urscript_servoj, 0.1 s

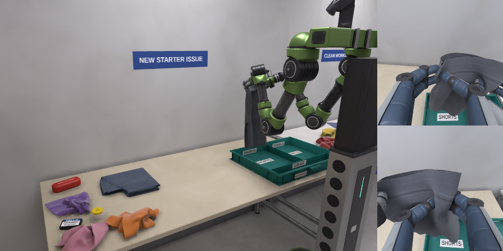R joints -14 19 131 33 -87 97, 617 -49 530, 84 9 -53, 8 -100 -5, 1, tips 0 -8 141, 12 9 144, -12 11 144. L joints -13 22 133 33 -92 99, 616 54 557, 85 -7 -53, -6 -100 4, 0, tips 0 6 140, 12 -10 144, -12 -10 144. Torso joints 788. Base. Camera -779 1350 815, 82 -49 -28, -51 -86 0
servoj([-0.2374, 0.3301, 2.2900, 0.5781, -1.5232, 1.6846]) # right
rq_move(253) # right
set_thumb([0.000, -0.008, 0.141]) # right
set_index([0.012, 0.009, 0.144]) # right
set_middle([-0.012, 0.011, 0.144]) # right
servoj([-0.2198, 0.3901, 2.3170, 0.5760, -1.5976, 1.7284]) # left
rq_move(255) # left
set_thumb([0.000, 0.006, 0.140]) # left
set_index([0.012, -0.010, 0.144]) # left
set_middle([-0.012, -0.010, 0.144]) # left
set_torso([0.788])
set_base([0.000, 0.000, 0.0000])

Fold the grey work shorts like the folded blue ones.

servoj([-0.2301, 0.3281, 2.2945, 0.5851, -1.5257, 1.6844]) # right
rq_move(255) # right
set_thumb([0.000, 0.015, 0.127]) # right
set_index([0.012, -0.011, 0.134]) # right
set_middle([-0.012, -0.010, 0.134]) # right
servoj([-0.2286, 0.3920, 2.3157, 0.5683, -1.5972, 1.7300]) # left
set_thumb([0.000, -0.014, 0.128]) # left
set_index([0.012, 0.010, 0.135]) # left
set_middle([-0.012, 0.010, 0.135]) # left
set_base([0.000, 0.001, 0.0004])
